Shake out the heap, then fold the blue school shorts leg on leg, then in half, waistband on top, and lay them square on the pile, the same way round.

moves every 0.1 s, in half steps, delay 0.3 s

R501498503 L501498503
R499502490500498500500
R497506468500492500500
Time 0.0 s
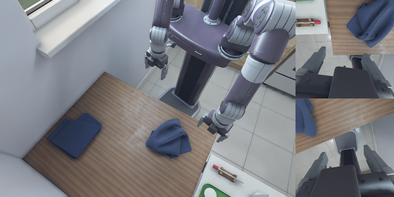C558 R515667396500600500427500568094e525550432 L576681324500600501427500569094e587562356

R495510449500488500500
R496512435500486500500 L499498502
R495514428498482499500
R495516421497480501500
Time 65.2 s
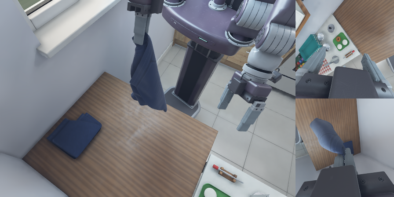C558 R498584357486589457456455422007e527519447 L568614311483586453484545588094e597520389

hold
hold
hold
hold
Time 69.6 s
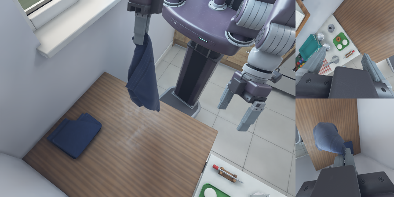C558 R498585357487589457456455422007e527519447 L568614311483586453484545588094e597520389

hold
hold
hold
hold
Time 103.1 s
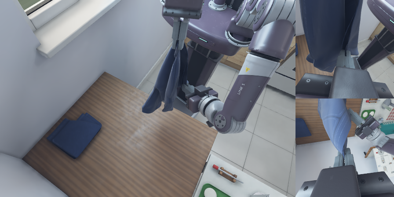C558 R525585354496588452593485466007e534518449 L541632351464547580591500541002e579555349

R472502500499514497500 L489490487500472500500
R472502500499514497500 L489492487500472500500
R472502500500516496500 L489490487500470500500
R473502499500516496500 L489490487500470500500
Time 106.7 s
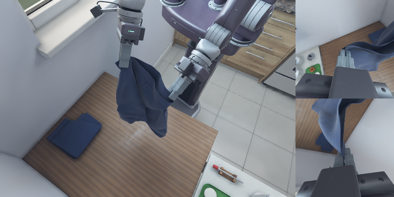C558 R485601349483588457523461411007e520527435 L524616329444559442452534581002e586527392

R495510513500516493500 L508494507502518471500
R495510513501514494500e498504499 L506494506501518473500e493482492
R498510512501514494500e496502495 L506494506501516478500
R499508511501512494500 L502494508504514481500
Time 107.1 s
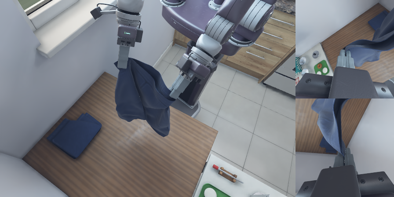C558 R483603351483589458511459409007e519527435 L525615330451571450470540586002e587524394

R499508511501510494500 L503494506504514481500
R499508513501512494500 L508496507501516478500
R498510515502516492500 L509494508502518476500
R499512518502516492500 L507494508504520477500
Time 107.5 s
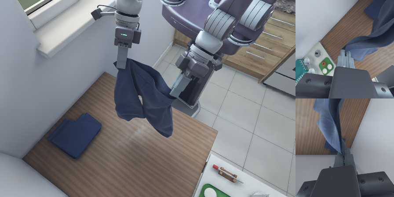C558 R482606353483590460501460408007e518527434 L526615331457580457487541590002e586521392

R500512516502516492500 L506494510507522476500
R500512516503518490500 L507492508507524476500
R501512519503518490500 L507492508507524476500
R502512520502518492500 L507492508507522479500
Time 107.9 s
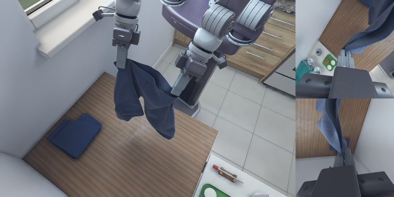C558 R482609355484592464489462408007e518528434 L527614332466587465506540592002e585520392

R502512520504516493500 L507492508508522482500
R504506514503510495500 L505494507505514487500
hold
L502498504
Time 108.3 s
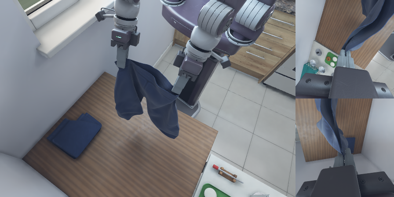C558 R482612359485593468474465410007e517528434 L529612334476594475528531591002e584520390

R501498503
hold
hold
L502498501
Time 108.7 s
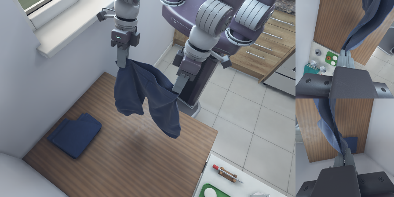C558 R482612360486594469471466410007e517528434 L529612334479595477533529590002e583520389

R502498501 L502500501
hold
hold
R502498504
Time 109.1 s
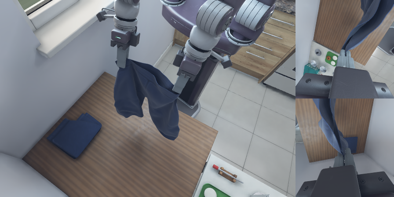C558 R482612359486594469471466410007e517528434 L529612334479595477533529590002e583520389

hold
hold
hold
hold
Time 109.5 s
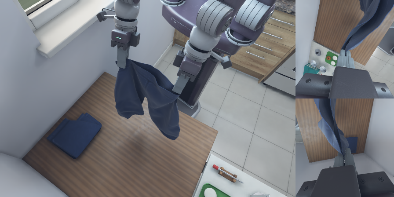C558 R482612359486594469471466410007e517528434 L529612334479595477533529590002e583520389

hold
hold
hold
hold
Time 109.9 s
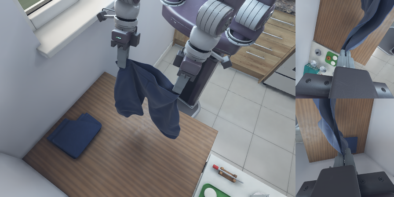C558 R482612359486594469471466410007e517528434 L529612334479595477533529590002e583520389

hold
hold
hold
hold
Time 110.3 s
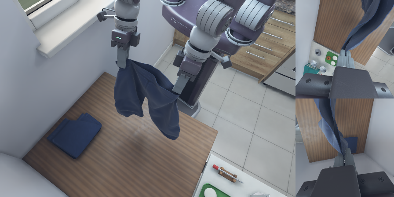C558 R482612359486594469471466410007e517528434 L529612334479595477533529590002e583520389

hold
hold
hold
hold
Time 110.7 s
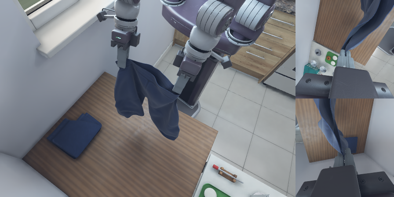C558 R482612359486594469471466410007e517528434 L529612334479595477533529590002e583520389

hold
hold
hold
hold
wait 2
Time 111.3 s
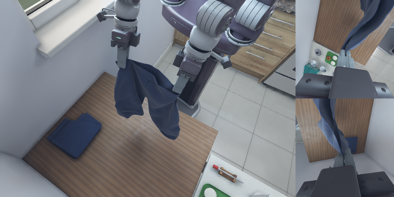C558 R482612359486594469471466410007e517528434 L529612334479595477533529590002e583520389

hold
hold
hold
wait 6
R498498503500502500500 L504496500500502500500
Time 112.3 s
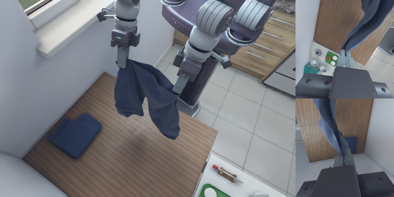C558 R482612359486594469471466410007e517528434 L529612334479595477533529590002e583520389

R496498507 L505496499498504499500
R493498508501504498500 L508498498498506499500
R493498508 L508498498498506499500
R493498508501504498500 L508498498498504499500
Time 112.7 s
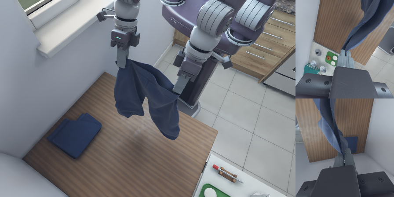C558 R481612360486594469471466411007e517528434 L530612334479595478533529590002e583520389

R495498509503504499500 L507498500498504499500
R493498508503504499500 L507498500499504497500
R493498508 L508498498499504497500
R496498507501502498500
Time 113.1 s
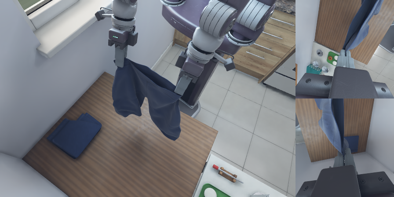C558 R480613361486595470468468411007e516528434 L531612333479595477537529588002e583520389

L503498502498502499500
hold
hold
hold
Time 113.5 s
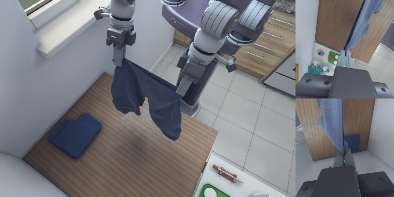C558 R479613362487595472466469411007e515529434 L532612332479595477539529587002e584520388

hold
hold
hold
hold
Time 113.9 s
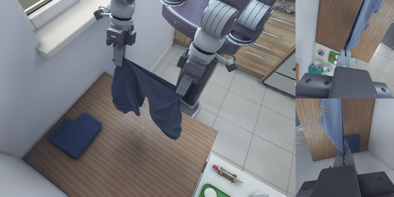C558 R479613362487595472466469411007e515529434 L532612332479595477539530587002e584520389

hold
hold
hold
hold
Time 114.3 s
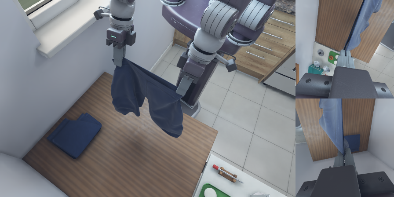C558 R479613362487595472466469411007e515529434 L532612332479595477539530587002e584520389

hold
hold
hold
hold
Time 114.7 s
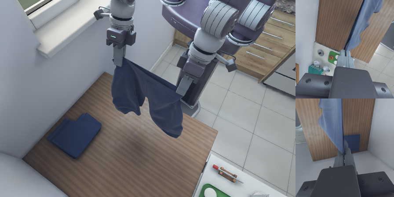C558 R479613362487595472466469411007e515529434 L532612332479595477539530587002e584520389

hold
hold
hold
hold
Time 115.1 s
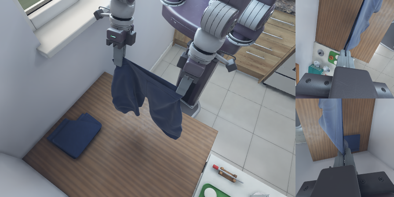C558 R479613362487595472466469411007e515529434 L532612332479595477539530587002e584520389

hold
hold
hold
hold
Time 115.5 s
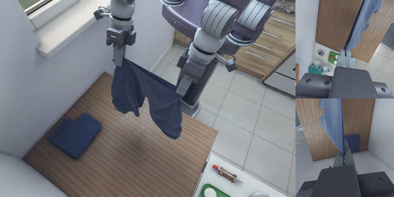C558 R479613362487595472466469411007e515529434 L532612332479595477539530587002e584520389

hold
hold
hold
hold
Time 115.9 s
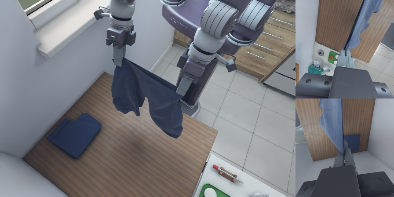C558 R479613362487595472466469411007e515529434 L532612332479595477539530587002e584520389

hold
R494448483490500506500 L489448487490500506500
R486400464480500511500 L475400472480500511500
R482378460474500513500 L473376466476500514500
R486402471480500511500 L483400474479500513500
R516526528505500499500 L516526528504500498500
R546646581530500485500 L545648579528500484500
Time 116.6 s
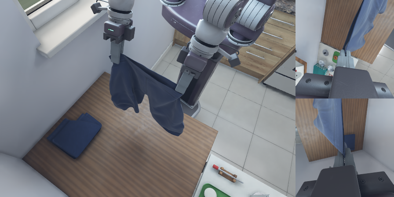C558 R477603357483592466467462414007e517526436 L529603329476592471538537585002e586518392

R540640571525500484500 L538642570527500485500
R512552523508500493500 L512552523510500494500
R475420456484500507500 L475420458486500508500
R452330415469500519500 L452330415469500519500
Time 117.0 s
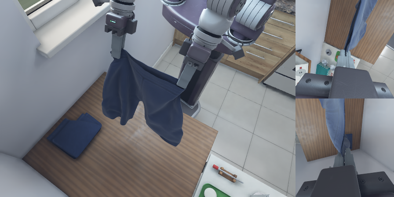C558 R480606362483593467467464413007e518526438 L532606333476593471538536585002e587518393

R465350436472500516500 L465350436472500516500
R493442484490500506500 L493442484487500506500
R526576547515500490500 L526576547512500491500
R550666591533500482500 L549666588532500479500
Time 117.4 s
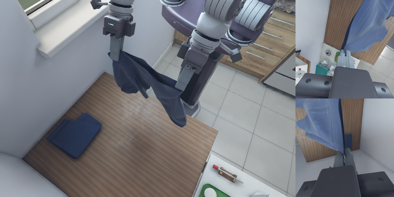C558 R476597355480590461469457416007e518525438 L528596327473590466537542583002e588517393

R540644576527500485500 L540642571528500484500
R512550523507500495500 L512550523509502496500
R475420456484500507500 L475420458485502510500
R453330413469500517500 L452328415469500519500
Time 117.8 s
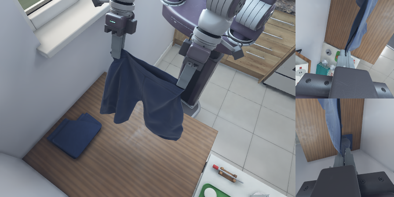C558 R480606362484593467467464413007e518526438 L532606333477593471538536585002e587518393

R465352436473500515500 L466352435473500515500
R491442483489500507500 L492442482
R526574547514500492500 L524574546514500492500
R549662588533500482500 L549664588534500480500
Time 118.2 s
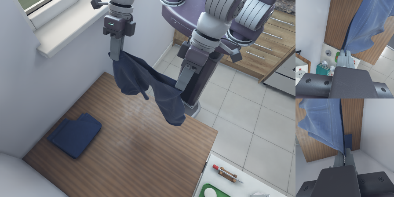C558 R475592354479589459469454417007e518525438 L527592325471589464536545582002e588517394

R531632559527500485500 L532634557528500484500
R501550503511500493500 L502550501
R491504483 L491504483
R497498494 L497496494
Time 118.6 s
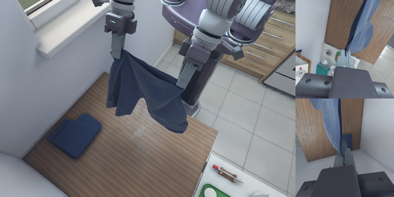C558 R480606362484593467467464413007e518526438 L531606333476593472538535585002e587518393

hold
hold
hold
hold
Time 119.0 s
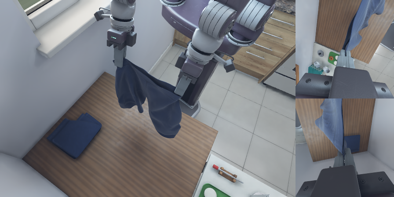C558 R479613361487595472466469411007e516529434 L531613332479595477539530587002e584520389

hold
hold
R502496501 L502498501
R502496501
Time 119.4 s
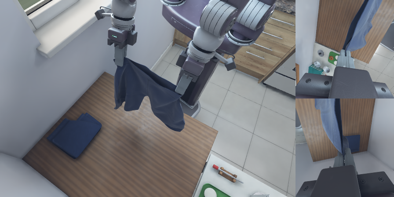C558 R480613362487595472466469411007e516529434 L531612333479595477539530587002e584520389

hold
hold
hold
hold
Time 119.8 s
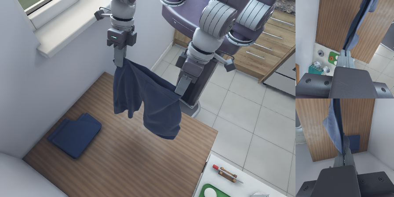C558 R479613361487595472466469411007e516529434 L531612332479595477539530587002e584521389

hold
L501496503
hold
hold
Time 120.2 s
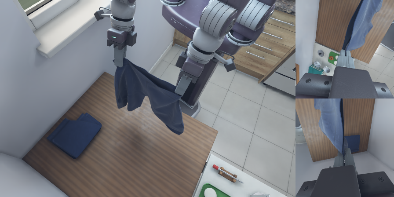C558 R479613361487595472466469411007e515529434 L531612332479595477539530587002e584521389

hold
hold
hold
hold
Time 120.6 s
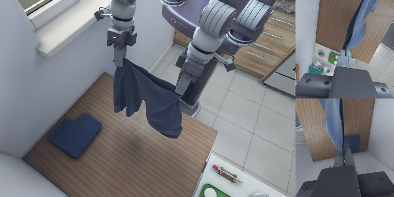C558 R479613361487595472466469411007e515529434 L531612332479595477539530587002e584521389

hold
hold
hold
hold
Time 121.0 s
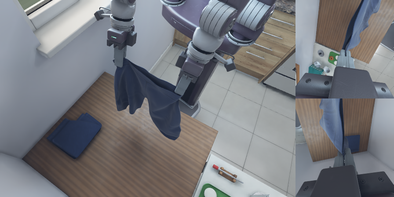C558 R479613361487595472466469411007e515529434 L531612332479595477539530587002e584521389

hold
hold
hold
hold
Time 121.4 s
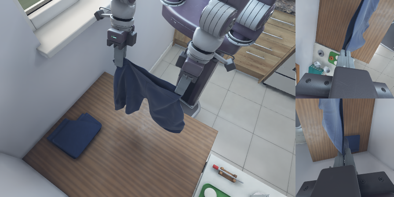C558 R479613361487595472466469411007e515529434 L531612332479595477539530587002e584521389

hold
hold
hold
hold
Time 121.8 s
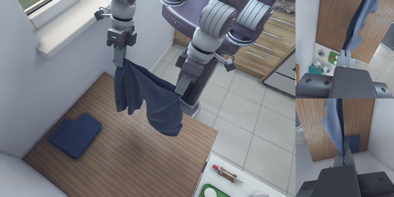C558 R479613361487595472466469411007e515529434 L531612332479595477539530587002e584521389

hold
hold
hold
hold
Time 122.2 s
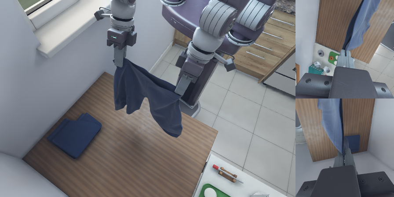C558 R479613361487595472466469411007e515529434 L531612332479595477539530587002e584521389

hold
hold
hold
hold
